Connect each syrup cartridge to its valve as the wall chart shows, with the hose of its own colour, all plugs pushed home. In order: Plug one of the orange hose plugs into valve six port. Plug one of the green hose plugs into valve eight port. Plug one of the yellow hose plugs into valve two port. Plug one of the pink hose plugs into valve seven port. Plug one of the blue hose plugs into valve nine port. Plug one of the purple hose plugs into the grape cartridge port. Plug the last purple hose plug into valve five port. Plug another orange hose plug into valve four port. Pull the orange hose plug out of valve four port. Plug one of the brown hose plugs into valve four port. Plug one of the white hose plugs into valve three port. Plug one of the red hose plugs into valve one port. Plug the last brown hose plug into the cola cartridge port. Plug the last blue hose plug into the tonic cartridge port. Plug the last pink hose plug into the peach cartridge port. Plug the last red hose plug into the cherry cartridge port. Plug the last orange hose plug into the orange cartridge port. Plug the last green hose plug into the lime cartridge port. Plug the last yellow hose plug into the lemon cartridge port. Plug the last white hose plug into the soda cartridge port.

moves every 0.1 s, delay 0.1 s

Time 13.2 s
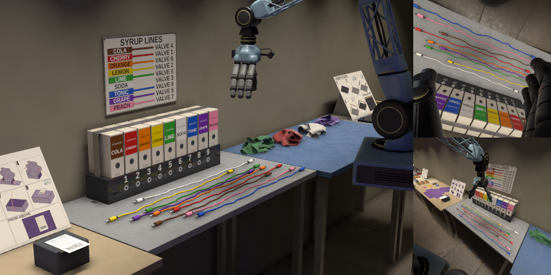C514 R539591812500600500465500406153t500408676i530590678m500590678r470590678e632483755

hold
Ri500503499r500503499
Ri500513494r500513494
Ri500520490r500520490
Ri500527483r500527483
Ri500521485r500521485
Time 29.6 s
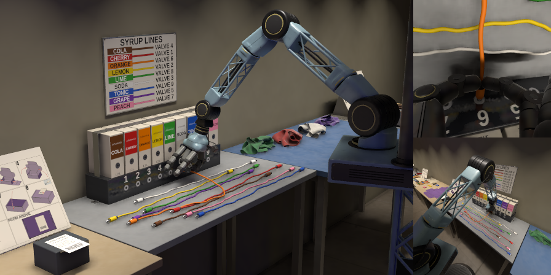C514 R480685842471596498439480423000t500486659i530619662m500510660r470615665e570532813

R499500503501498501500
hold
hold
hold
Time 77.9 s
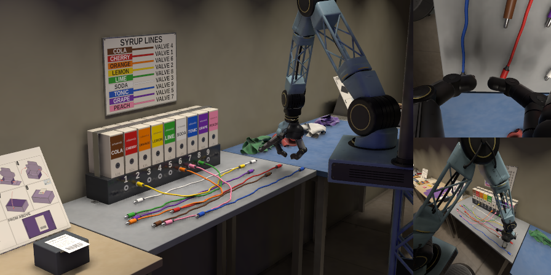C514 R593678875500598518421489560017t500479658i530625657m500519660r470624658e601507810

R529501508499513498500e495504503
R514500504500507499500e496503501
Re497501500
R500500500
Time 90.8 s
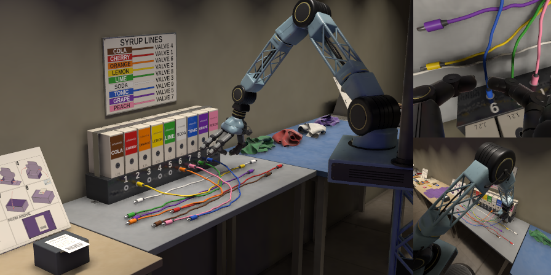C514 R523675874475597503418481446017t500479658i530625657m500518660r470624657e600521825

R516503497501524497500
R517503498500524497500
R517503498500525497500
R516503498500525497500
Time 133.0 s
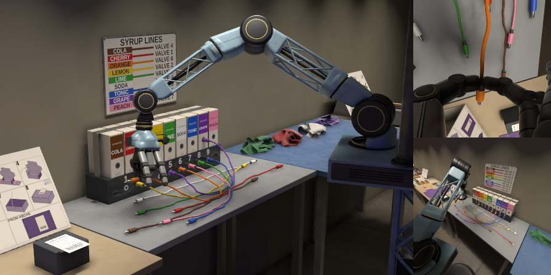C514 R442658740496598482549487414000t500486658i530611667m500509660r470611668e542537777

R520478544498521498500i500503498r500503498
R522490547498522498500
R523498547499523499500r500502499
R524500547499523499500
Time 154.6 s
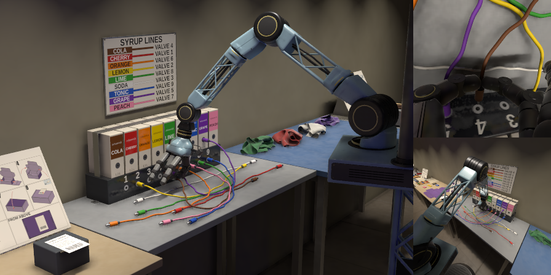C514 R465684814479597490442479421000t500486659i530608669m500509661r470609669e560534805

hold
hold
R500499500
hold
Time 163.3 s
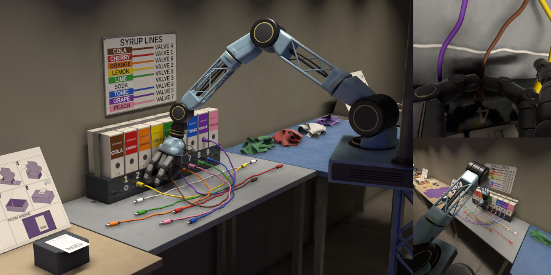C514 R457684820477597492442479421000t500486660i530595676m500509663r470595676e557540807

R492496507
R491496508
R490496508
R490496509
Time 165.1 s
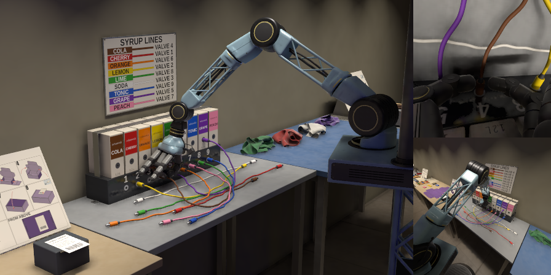C514 R457683820476597493442480421018t500478658i530621661m500519660r470625657e558539806

R515446487t500501500
R514440483500497500500i500503497
R509441478500492499500i500503497
R499454474501486497500
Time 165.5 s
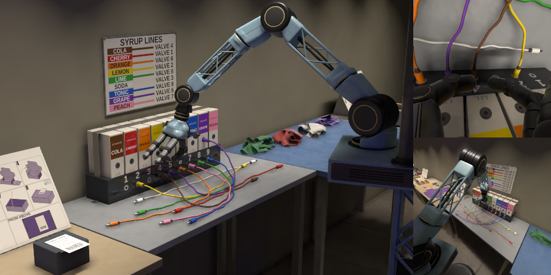C514 R462662815475597493443479420017t500479658i530621660m500519660r470625657e568523801

R487473472502479496500i500505496
R478489471502475497500
R475498471502474497500i500503497
R475500471503474497500
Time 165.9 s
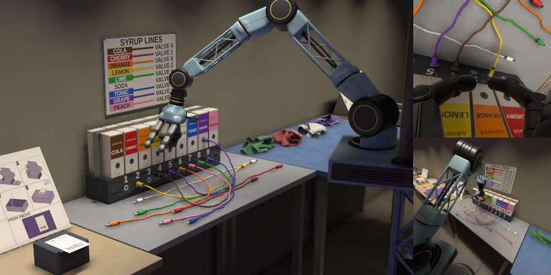C514 R459649804481598490467484407017t500479658i530624657m500519660r470625657e569520797

R475500471503475498500
R477501470503475499500
R480502470504475499500
R480511469504475499500
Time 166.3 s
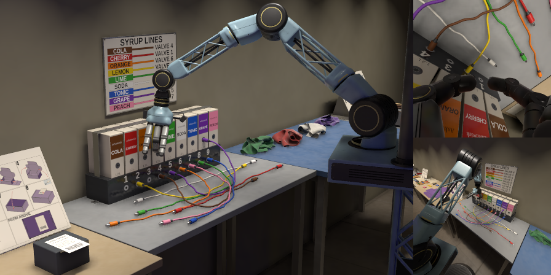C514 R449649791489599488503488401017t500479658i530625657m500519660r470625657e559528796

R479525469504476500500
R480542476503480500500
R483556485502486500500
R487557493501491501500
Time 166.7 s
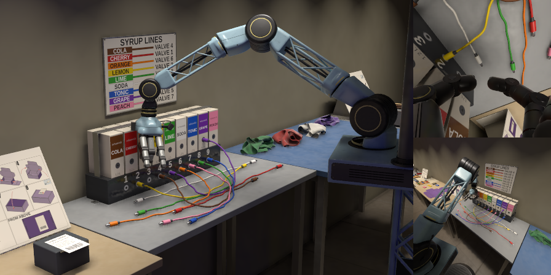C514 R440659779494599491537494407017t500479658i530625657m500519660r470625657e548539792

R490546496501494501500
R493527498501497501500
R497512499
R500502501500500501500
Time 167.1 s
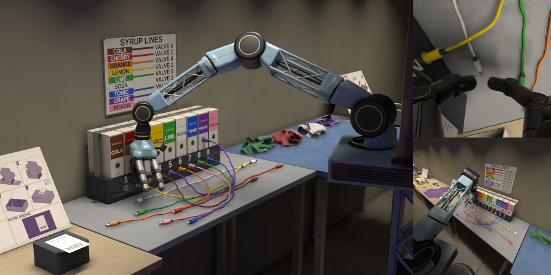C514 R435678777495600491547495412017t500479658i530625657m500519660r470625657e539553791

hold
hold
hold
R504511502501496499500
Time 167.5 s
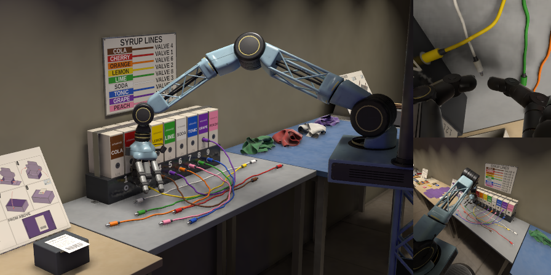C514 R435679777494599491547495412017t500479658i530625657m500519660r470625657e539553791

R509522505502493498500
R509532509503490497500
R506532513504489498500
R503526511503492498500
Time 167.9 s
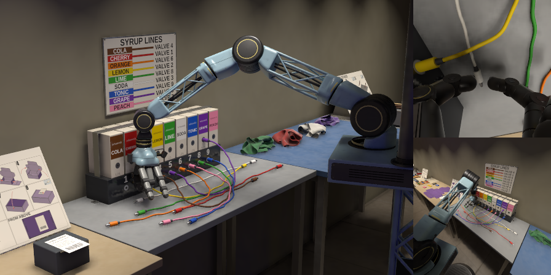C514 R438687779498600494555496416017t500479658i530625657m500519660r470625657e538557792

R501514508502495499500
R499506505
Rt500498500
R498501503t500497500
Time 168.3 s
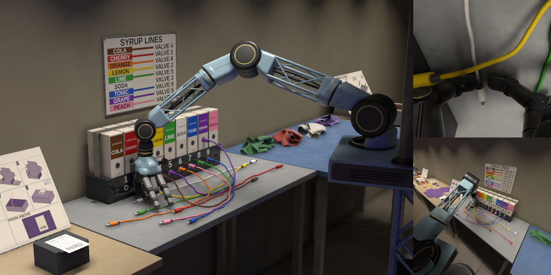C514 R439694781499600498562499421015t500481658i530625657m500519660r470625657e536561791

hold
Rt500496501
hold
R499501502498501498500t500496501
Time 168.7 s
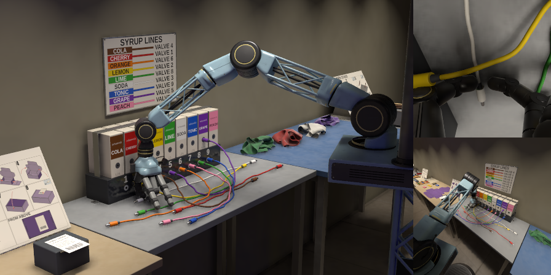C514 R439694781498600498562500421015t500481657i530625657m500519660r470625657e536561791

R500501502498502498500t500495501
hold
Rt500502500m500497500
Rt500505500m500495500
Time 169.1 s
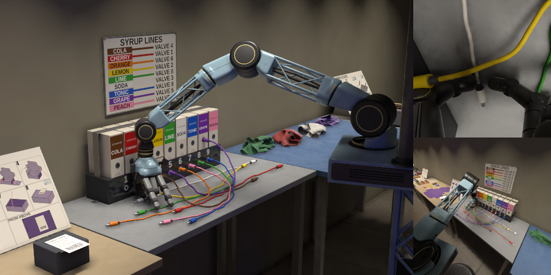C514 R440695781499600498561499421017t500479658i530625657m500519660r470625657e536561791

hold
Rt500504500m500495500
Rt500503500m500495500
Rt500503500m500495500
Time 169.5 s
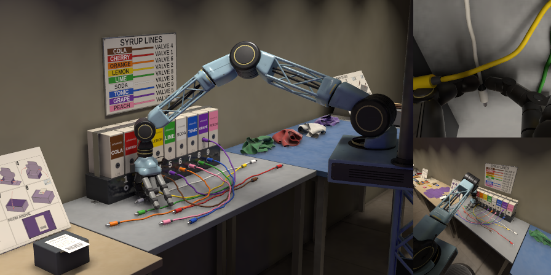C514 R439694782499600498561499420007t500484658i530625657m500514660r470625657e536562791

R500501500t500504500m500495500
Rt500504500m500499500
Rt500505500m500501500
Rt500500499m500499499
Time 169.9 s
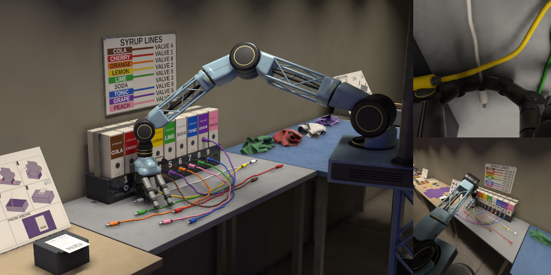C514 R439695782500600497561498420001t500486659i530625657m500510661r470625657e536562792

R501501500t500502498i500498502m500495498r500498501
Rt500502497i500493506m500492496r500494505
R500501500t500503498i500493506m500493497r500493506
Ri500492506r500492506
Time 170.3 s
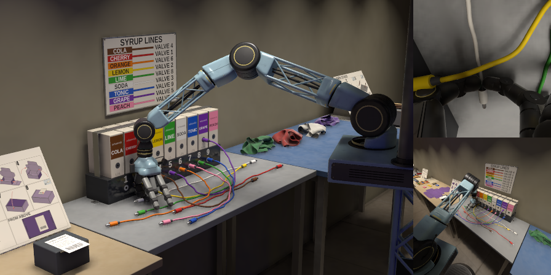C514 R439695782500600497561498420000t500487658i530623659m500510660r470622659e536562792

R500502501i500492506r500492506
Ri500492506r500492506
Ri500492505r500492505
Ri500492505r500492505
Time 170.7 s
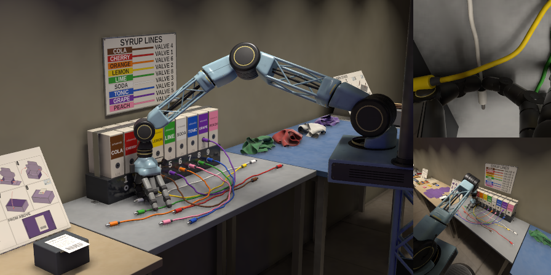C514 R439695782500600497561498420000t500487658i530614665m500510660r470614666e536563792

Ri500492505r500492505
R500502501i500492505r500492505
Ri500492505r500492505
Ri500492505
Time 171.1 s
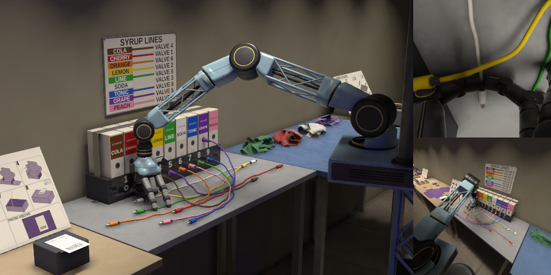C514 R440695782501600496561496421000t500487658i530610668m500510660r470609669e536563792

Ri500492505
hold
hold
R502488499i500495503r500496502
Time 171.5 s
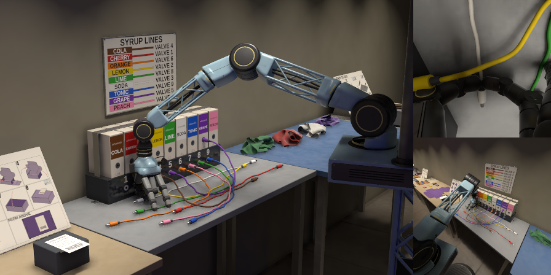C514 R440695781501600495561496421000t500487658i530608669m500510660r470607670e536563792

R505475498501502501500i500499501r500500499
R510462499500508502500i500504497r500505497
R513458501499514501500i500506496r500507496
R512463506497519500500
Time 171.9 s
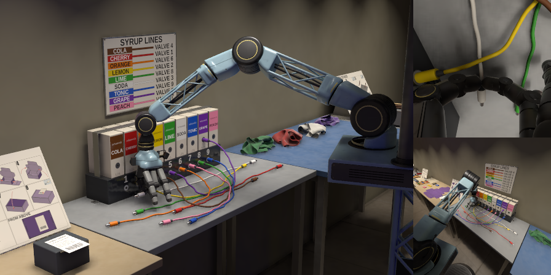C514 R442686781500600496556497418000t500486658i530607670m500509660r470606670e539555792

R510474509496522500500
R510484512496523500500i500502499r500502499
R511488510496523500500t500503498m500496498
R512490508496523501500t500504498m500495497
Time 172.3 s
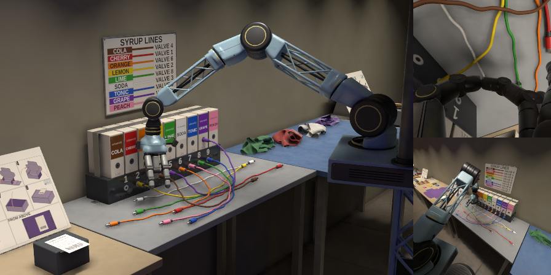C514 R446674784497600492529493405000t500487658i530611667m500507659r470611668e546543794

R513492507497522501500i500499501m500494497
R513494507497522502500t500504498i500498501
R513497506497523502500t500505497m500493496r500499500
R513499506497523502500t500504498i500495503m500495497r500495503
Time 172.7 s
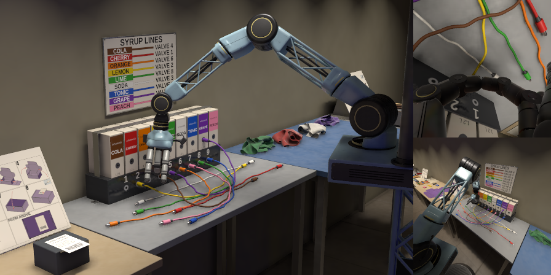C514 R452670787491599489496489401000t500488657i530611668m500507659r470612667e552535794

R512501507497523502500t500501500i500493504m500499500r500494504
R513504507497523503500i500495503r500495503
R514508508498522503500t500500499i500500499m500499499r500499501
R516519509498522503500i500503498m500499499r500502499
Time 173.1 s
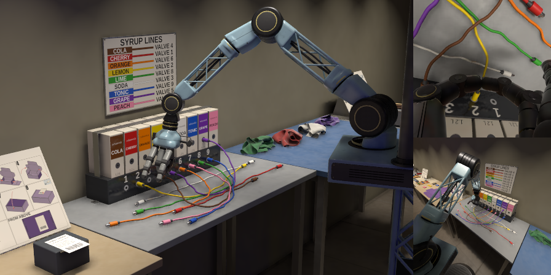C514 R457671790483598489463484409000t500488658i530605671m500508660r470607670e557529793

R516529512498521503500i500504498r500503498
R507531514499514502500i500503498r500502498
R496524513500506501500i500502499
R493514507500502500500
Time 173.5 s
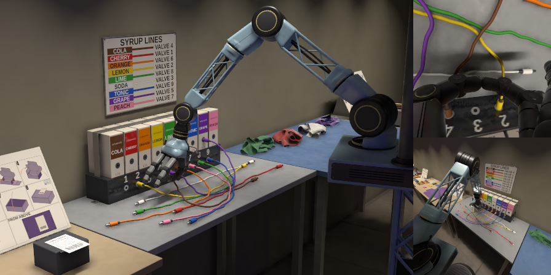C514 R462681795477597492439479423000t500487657i530609669m500508659r470609669e556529793

hold
hold
R501499500r500501500
R501498500
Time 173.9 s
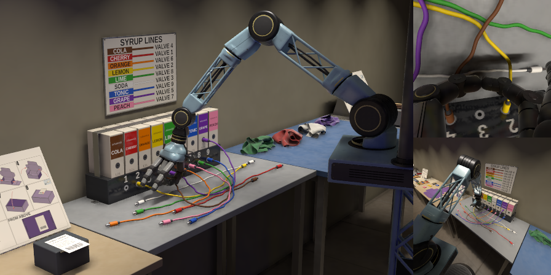C514 R460684797477597493438479424000t500487657i530610668m500508659r470610668e554532794

R505488496t500499500i500504497m500501500r500504497
R511477490500499500500t500495501i500510493m500507501r500509493
R515474482501495500500t500493501i500513490m500510501r500513490
R515480477501489500500i500510492r500511492
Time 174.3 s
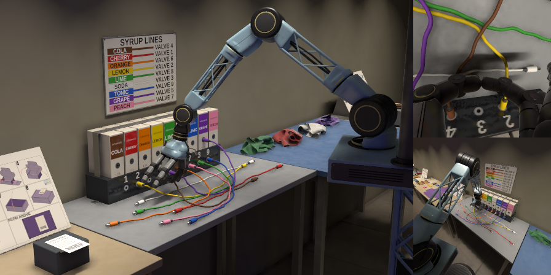C514 R462680795477597493438479424001t500486657i530614665m500510659r470614665e557528792

R505489479501483499500t500496500i500506495m500505500
R493497486501479499500
R485502490501477499500
R482504491502477499500r500502498
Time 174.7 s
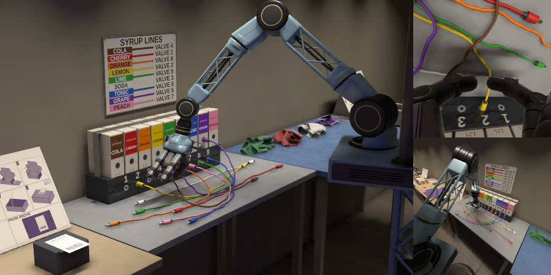C514 R465674787479597490457481412015t500480658i530625657m500518660r470623658e560524792

R482503491502477499500
R482503491502477500500
R482503492501477500500
R482502491501477500500
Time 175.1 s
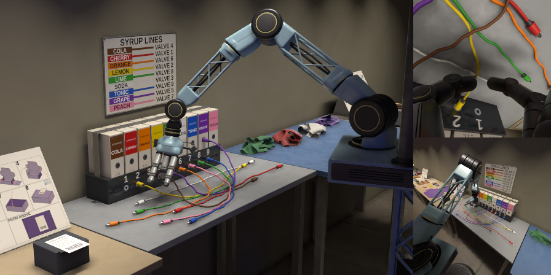C514 R457676783485598486490485402015t500480658i530625657m500518660r470623659e556533797

R481503491502477500500
R481503491502477501500
R482503491502478501500
R483503492501478501500
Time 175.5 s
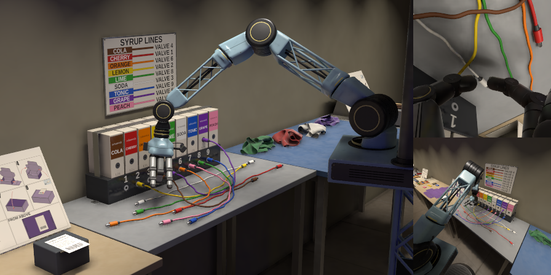C514 R450677779490598484524487404015t500480658i530625657m500518660r470623659e550542799

R483504491501477501500
R482504491502477501500
R482503490502477502500
R483503490501478502500
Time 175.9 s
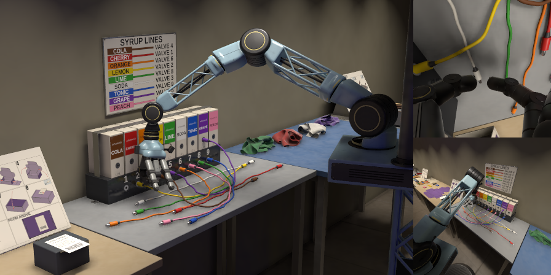C514 R442678776495599484555489417015t500480658i530625657m500518660r470623659e545552799

R486502493501483501500
R489502496501488501500
R494500497501493501500
hold
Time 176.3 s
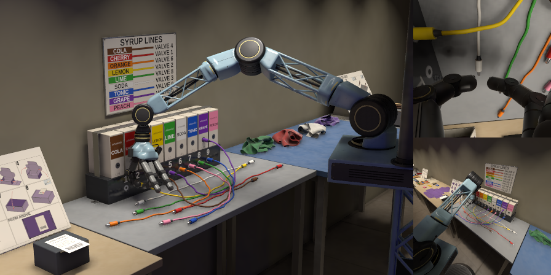C514 R436679773498599484575491435015t500480658i530625657m500518660r470623659e540559798

R500500501
hold
R501502501
R504510503
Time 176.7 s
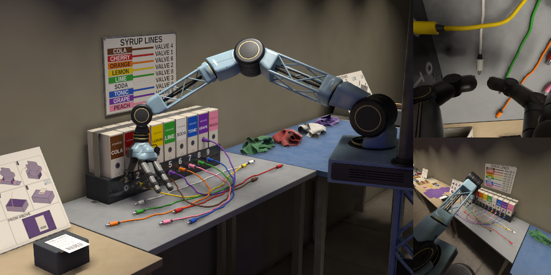C514 R436680772498599485577492436015t500480658i530625657m500518660r470623659e540560797

R508520505500501500500
R510529509500502499500
R509530511
R506523509500501500500
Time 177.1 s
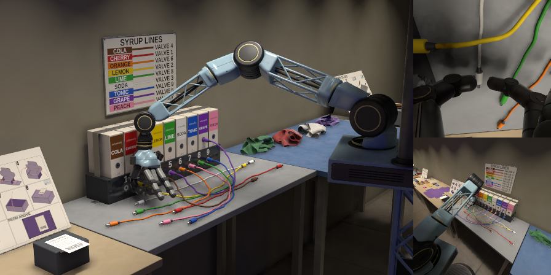C514 R439689775498599485575491435015t500480658i530625657m500518660r470623659e540562799

R503514506500501500500
hold
R500501501
hold
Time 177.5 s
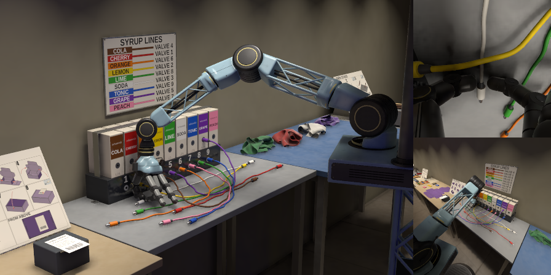C514 R440694777498599485575491434015t500480658i530625657m500518660r470623659e539566801

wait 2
R500501500500498500500
R500502501500497500500
R500503501
R501502500t500502500m500498500r500502498
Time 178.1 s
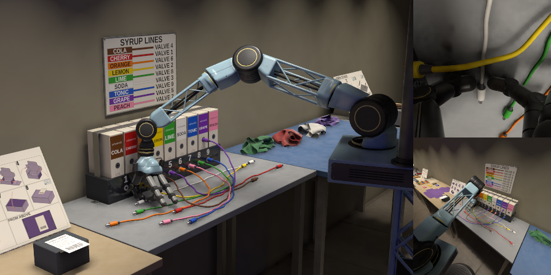C514 R440695778498599485576491436015t500480658i530625657m500518660r470623659e539567801

Rt500505500m500495500
hold
Rt500504500m500495500
Rt500504500m500495500
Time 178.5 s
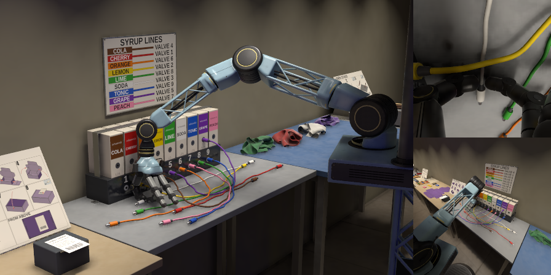C514 R440695778498599485576491436007t500484658i530625657m500514660r470622660e539567801

R500500500m500495500
Rt500504500m500495500
R500501500t500504500m500494500
R500502500t500505499m500494499
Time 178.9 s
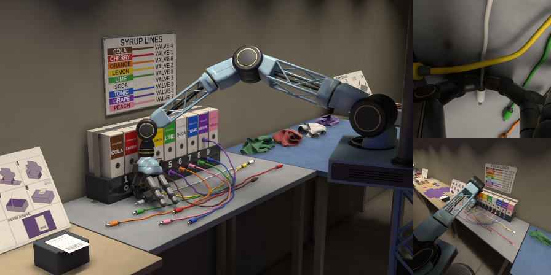C514 R440695778498599485576491436002t500486659i530625657m500511661r470622660e539567801

Rt500502498i500499501m500496497r500502498
Rt500504497i500495504m500493495r500498501
Ri500492507r500495504
Ri500492506r500494505
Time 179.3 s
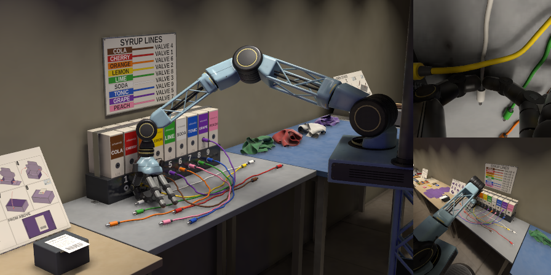C514 R440695778498599485576492436000t500486658i530622660m500510661r470618663e539567801

Ri500492506m500493497r500496503
Ri500492506
Ri500492505r500498501
Ri500493505r500498502
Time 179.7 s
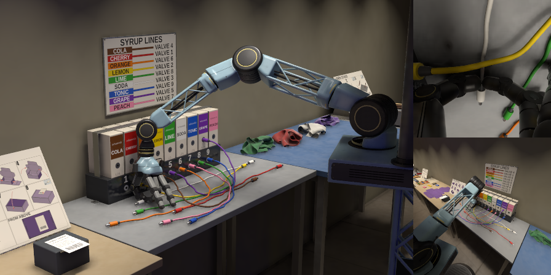C514 R440695778498599485576492436000t500486658i530612667m500510661r470612667e539567801

R500498499t500505498i500496503m500491496r500497502
R503489495500502499500i500497502m500492496
R506479490500505499500t500504498i500502498m500493497r500501499
R513472486499512499500i500505496r500503498
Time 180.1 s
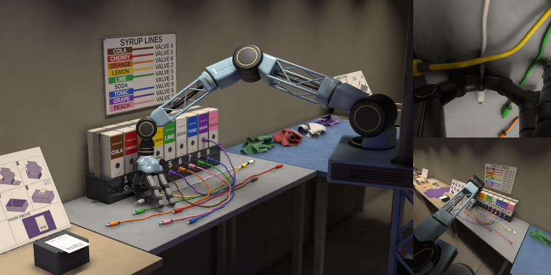C514 R441692776499599485575491434000t500486659i530607671m500509661r470609669e539565801

R518473484497517499500i500502498r500502498
R520479486497519498500m500493496
R520485489497520497500i500499500
R519489492497520498500i500501499
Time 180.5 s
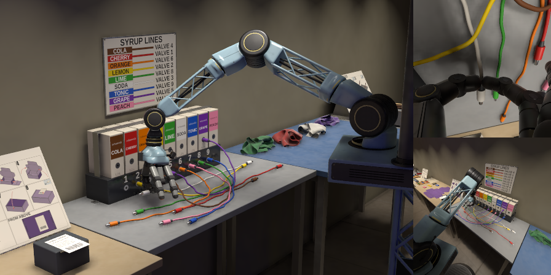C514 R448682770496598482556488418000t500486659i530609668m500510661r470611667e545552799

R519490497497520499500i500503498r500501499
R518491501497520499500i500503498r500502499
R516493503497520499500i500503498
R515495507498520499500i500503499r500502499
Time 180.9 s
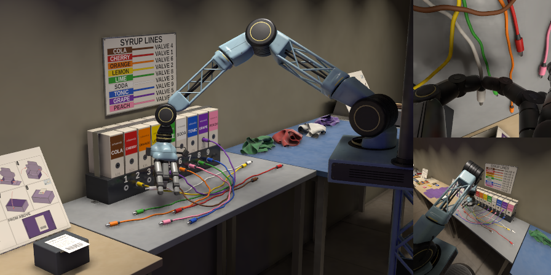C514 R455678769492598480529483406000t500486659i530612666m500509661r470613666e550541798

R514495510499520499500i500502499r500501499
R514496512499519499500t500505497
R513496512499519499500m500492495r500499500
R512497514499520500500t500506497i500498501m500491495r500498501
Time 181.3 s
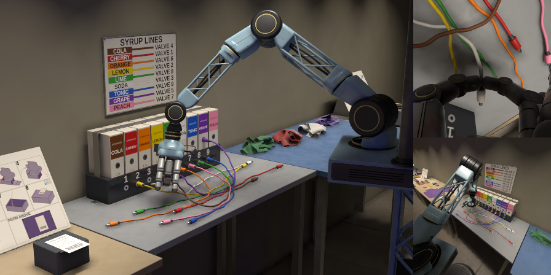C514 R461677773487597481501481402000t500486659i530614666m500509661r470614665e555533797

R512497513499520500500i500497502m500490495r500497502
R511498515499520500500t500506496i500496503m500490494r500497502
R510499516500520500500t500507496i500496503m500489494r500497503
R507500518500520499500i500496502r500496503
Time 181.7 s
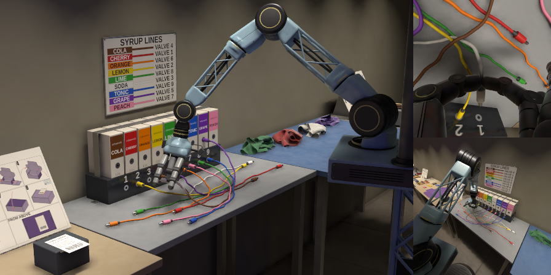C514 R466676779481597485471480406000t500487658i530611668m500509661r470611667e559527795

R503503521500519499500i500496502m500488493r500496503
R495511527500519499500t500508495i500497502m500487492r500497501
R487517532500518499500i500497502r500497501
R483519528500512499500t500509495i500496502m500486492r500497502
